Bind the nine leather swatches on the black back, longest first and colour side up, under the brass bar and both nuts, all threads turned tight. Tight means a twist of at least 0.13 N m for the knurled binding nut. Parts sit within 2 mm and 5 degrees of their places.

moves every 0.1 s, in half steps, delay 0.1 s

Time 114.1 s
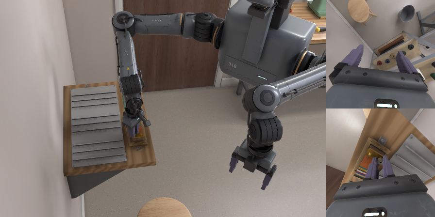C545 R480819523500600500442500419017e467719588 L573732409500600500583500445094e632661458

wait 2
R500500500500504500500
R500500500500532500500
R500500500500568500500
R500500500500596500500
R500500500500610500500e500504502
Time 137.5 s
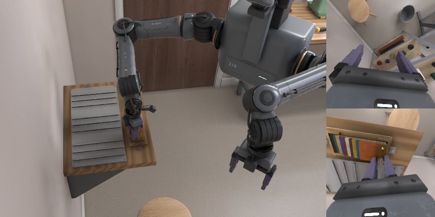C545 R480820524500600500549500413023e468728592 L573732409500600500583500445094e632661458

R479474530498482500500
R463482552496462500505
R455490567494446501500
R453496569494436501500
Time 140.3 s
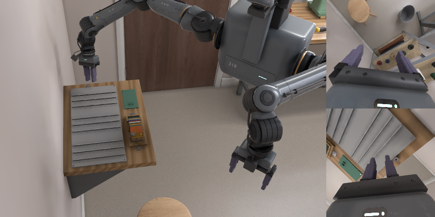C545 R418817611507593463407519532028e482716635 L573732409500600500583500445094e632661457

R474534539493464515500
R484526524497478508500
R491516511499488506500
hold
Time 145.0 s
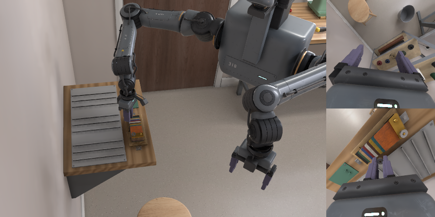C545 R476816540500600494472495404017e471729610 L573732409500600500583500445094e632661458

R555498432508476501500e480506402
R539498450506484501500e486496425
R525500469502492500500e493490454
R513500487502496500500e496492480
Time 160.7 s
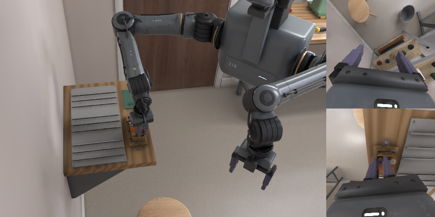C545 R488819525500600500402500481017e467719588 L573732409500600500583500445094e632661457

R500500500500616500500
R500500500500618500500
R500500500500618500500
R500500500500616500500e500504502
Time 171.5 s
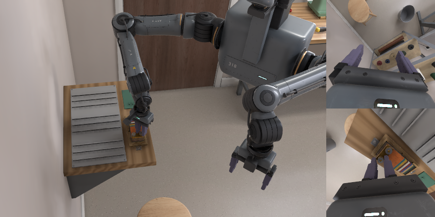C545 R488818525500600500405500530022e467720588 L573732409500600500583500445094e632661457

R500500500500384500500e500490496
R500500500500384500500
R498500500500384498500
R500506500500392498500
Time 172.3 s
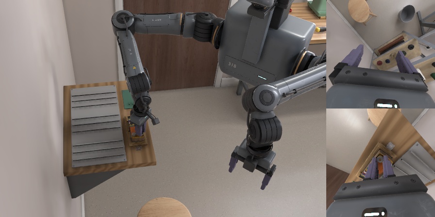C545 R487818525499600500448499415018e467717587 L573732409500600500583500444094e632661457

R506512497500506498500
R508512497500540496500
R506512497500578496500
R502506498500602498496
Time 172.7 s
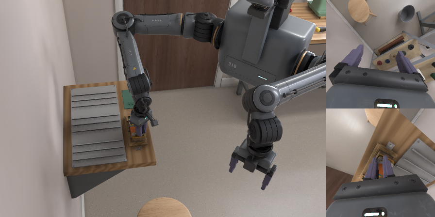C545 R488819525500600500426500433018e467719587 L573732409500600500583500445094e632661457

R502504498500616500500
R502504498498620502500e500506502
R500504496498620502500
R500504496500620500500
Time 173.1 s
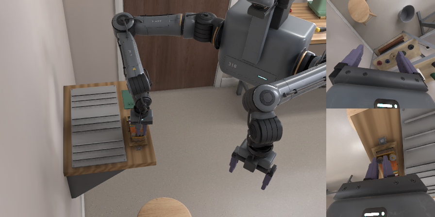C545 R488819525500600500401500513017e467720588 L573732409500600500583500445094e632661457

R500504496500620500500
R500504498498620502500e500504502
R498504498498620502500
R498504498500620500500
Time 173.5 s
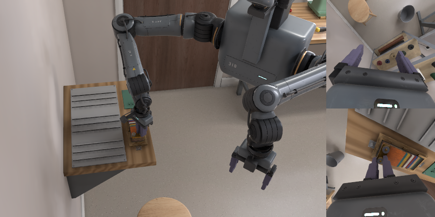C545 R489819525500600500448500585017e467722588 L573732409500600500583500445094e632661457

R498504498500620500500
R498504498500620502500
R498504500500620502500e500506502
R498504500500620500500
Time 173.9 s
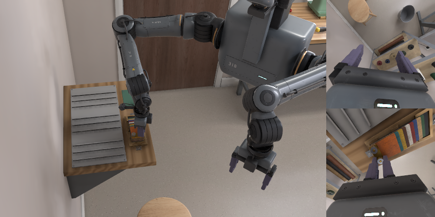C545 R489819525500600500544500590017e467724589 L573732409500600500583500445094e632661457

R498504500500620500500
R498504502500620500500
R498504502500620500500e502504498
R500504502502620500500
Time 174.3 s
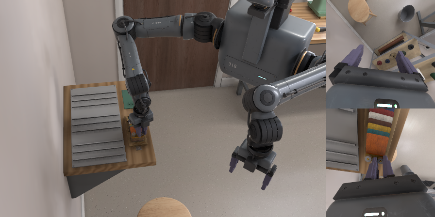C545 R488819524500600499594500533017e468725590 L573732409500600500583500445094e632661457

R500504502502620500500
R500504502500620500500
R500504502500618500500
R502504502500610500500e500502500
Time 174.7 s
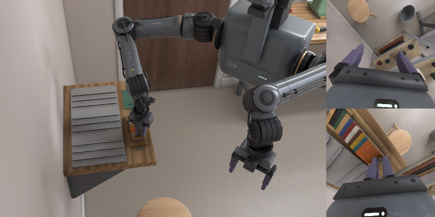C545 R488819524500600500585500448017e468727590 L573732409500600500583500444094e632661457

R502504502502596500500
R502504502502558500500
R502504502500522500500
hold
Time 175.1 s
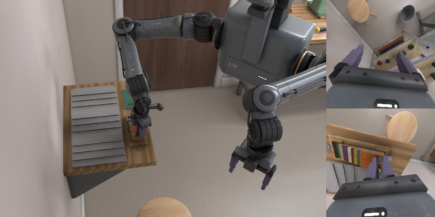C545 R488819525500600500554500416017e468727590 L573732409500600500583500445094e632661457

hold
R500500500500500500500
hold
hold
hold
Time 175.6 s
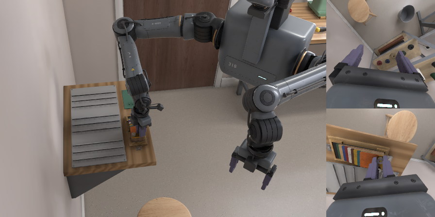C545 R488819525500600500554500416017e468727590 L573732409500600500583500445094e632661457

R500500500500500500510
R500500500500500500505
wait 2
R502500500500498500500
R502496500500468500500
R502492502500430498500e498484500
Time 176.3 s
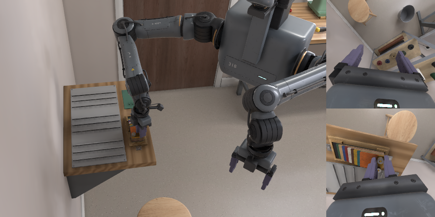C545 R488819525500600500558500418022e468727590 L573732409500600500583500445094e632661457

R500492502500404498500e498476496
R500496500500390500500e498482496
R502500500500384500500
R502500500500384500500
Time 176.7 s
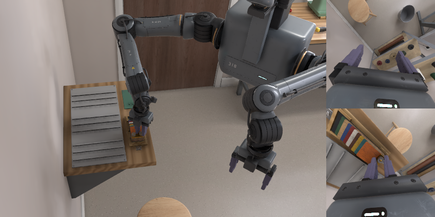C545 R488818525500600500598500479022e467724590 L573732409500600500583500445094e632661457

R500500500500382500500
R498500500500382500500e499490494
R500500500500382500500
R500500500500384500500
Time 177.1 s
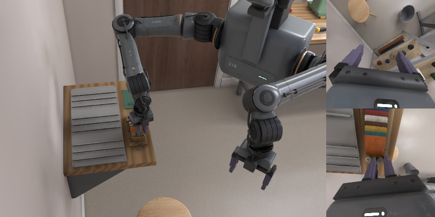C545 R488818525500600500578500563022e467722589 L573732409500600500583500445094e632661457

R500500502500384500500
R498500500500382500500e500492496
R500500500498382500500
R500500498498384500500
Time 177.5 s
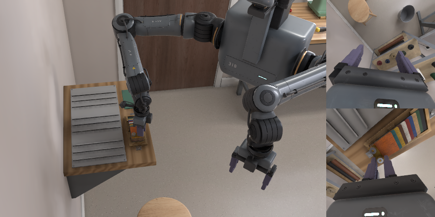C545 R488818525500600500500500600022e467721589 L573732409500600500583500445094e632661457

R500500500500384500500e499490494
R500500500500382500500
R500498500500382500500
R500500502500384500500e500490498
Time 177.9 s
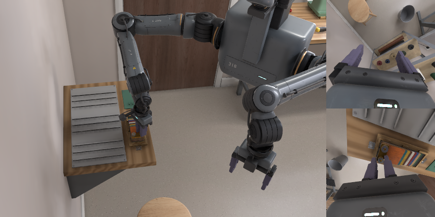C545 R488818525500600500422500563022e467719588 L573732409500600500583500445094e632661457

R500500500500384500500
R500500498500384500500
R500500500500382500500
R500500500500384500500
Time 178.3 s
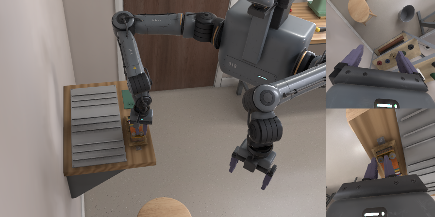C545 R488818525500600500405500468022e467718587 L573732409500600500583500445094e632661457

R500506500500390500500
R500512500500402498490
R500512500500436498500
R500504500500476500500
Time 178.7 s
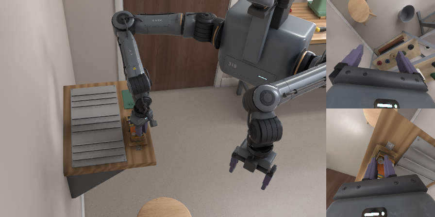C545 R488820525500600500444500417022e467718587 L573732409500600500583500445094e632661457

hold
hold
hold
R500500500500502500493
R500500500500532500500
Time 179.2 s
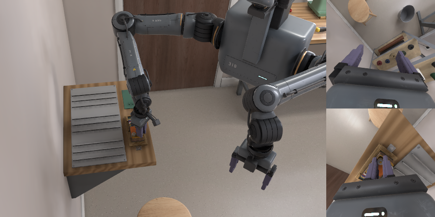C545 R488820525500600500448500415017e467718587 L573732409500600500583500445094e632661457

R500500500500572500500e500502500
R500500500500598500504
R500500500500610500500
R500500500500616500500
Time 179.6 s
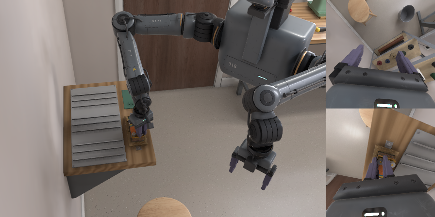C545 R488820525500600500410500456017e467719587 L573732409500600500583500445094e632661457

R500500500500618500500e500502500
R500500500500616500500
R500500500500616500500
R500500500500618500500
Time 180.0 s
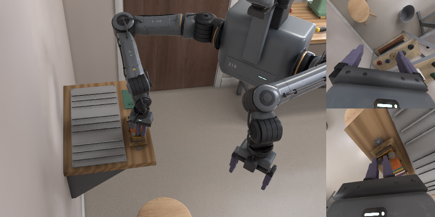C545 R488820525500600500414500551017e467721588 L573732409500600500583500445094e632662458

R500500500500618500500
R500500500500616500500e500504502
R500500500500616500500
R500500500500618500500
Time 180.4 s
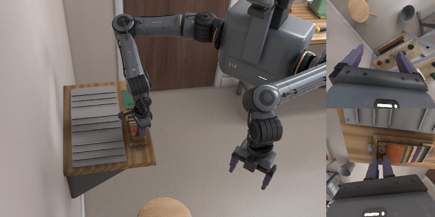C545 R488820525500600500475500597017e467723589 L573732409500600500583500445094e632661457

R500500500500618500500
R500500500500616500500e500502500
R500500500500616500500
R500500500500618500500 L500500500
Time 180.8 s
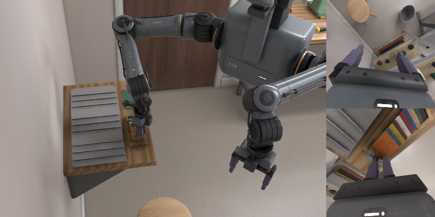C545 R488820525500600500559500580017e467724589 L573732409500600500583500445094e632661457

R500500500500618500500
R500500500500618500500e500504502
R500500500500618500500
R500500500500616500500
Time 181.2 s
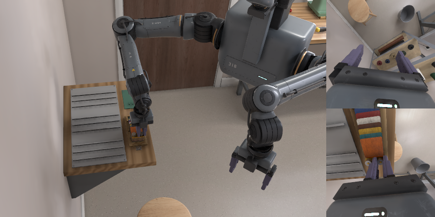C545 R488820525500600500600500504017e468726589 L573732409500600500583500445094e632661457

R500500500500618500500
R500500500500610500500e500502502
R500500500500598500500
R500500500500564500490
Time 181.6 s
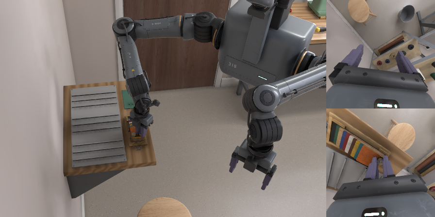C545 R488820525500600500564500423018e468727590 L573732409500600500583500445094e632661457

R500500500500528500500
hold
hold
R500500500500500500504
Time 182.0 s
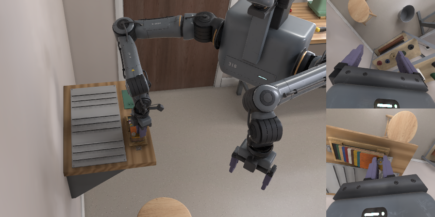C545 R488820525500600500554500416017e468727590 L573732409500600500583500445094e632661457

hold
hold
R500500500500500500510
R500500500500500500506
hold
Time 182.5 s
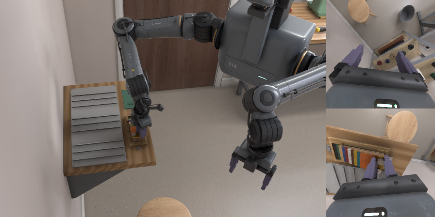C545 R488820525500600500554500416027e468727590 L573732409500600500583500445094e632661457

hold
hold
hold
hold
R500486500
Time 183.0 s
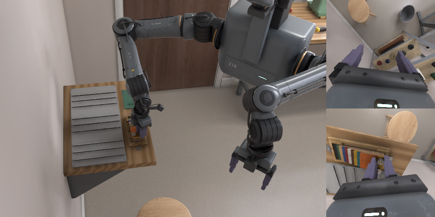C545 R488820525500600500554500416023e468727590 L573732409500600500583500445094e632661457

R502468500500500500540
R508446503500500500540e496466504
R519434506500500500540e496450500
R525444509500500500540e498468502
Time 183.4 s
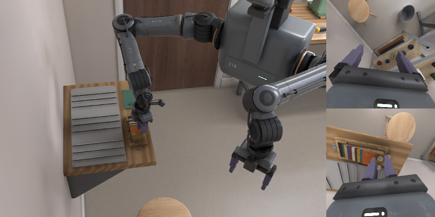C545 R491808526500600500554500416044e467720591 L573732409500600500583500445094e632661457

R527468509500500498533e501506510
R517488506e502520504
Re500510502
R500500498
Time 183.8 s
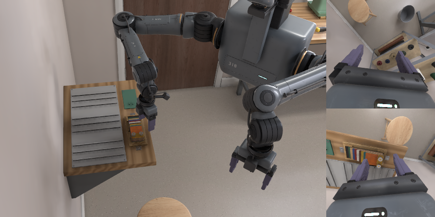C545 R494805527501600500554500416070e467722592 L573732409500600500583500445094e632661457

hold
hold
hold
hold
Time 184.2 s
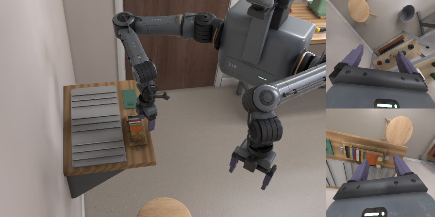C545 R494805527501600500554499416070e467722592 L573732409500600500583500445094e632662458

hold
hold
hold
hold
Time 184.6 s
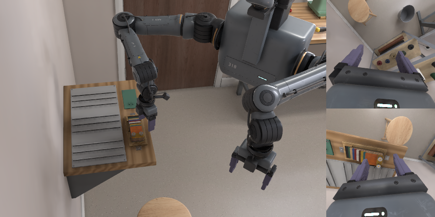C545 R494805527501600500554500416070e467722592 L573732409500600500583500444094e632662458

hold
hold
hold
hold
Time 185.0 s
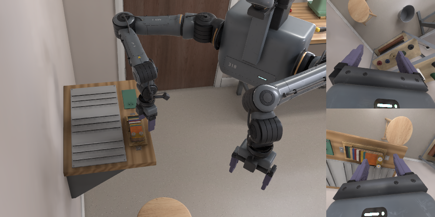C545 R494805527501600500554500416070e467722592 L573732409500600500583500445094e632662458

done
